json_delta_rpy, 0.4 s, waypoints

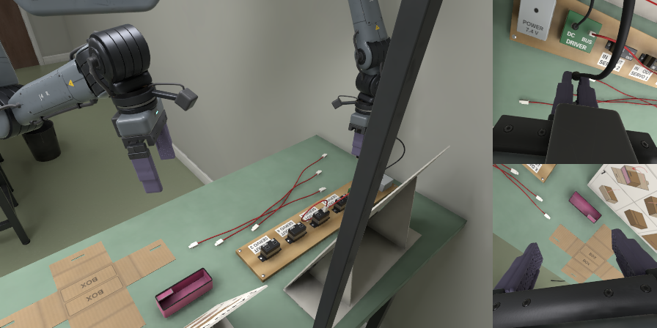R 375 78 338, 10 14 -99, 95 -32 5, 94. L 186 659 148, 13 -4 -99, 51 -85 11, 10. Base. Camera 878 81 708, -76 25 -60, 29 96 2

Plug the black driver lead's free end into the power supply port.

{"right": {"position": {"x": 0.0, "y": 0.1, "z": 0.0}, "rotation": {"roll": -0.2, "pitch": 0.0, "yaw": -0.1}}, "left": {"position": {"x": 12.6, "y": 71.9, "z": -29.7}, "rotation": {"roll": 14.3, "pitch": -14.0, "yaw": -8.7}, "grip": 0.00}}
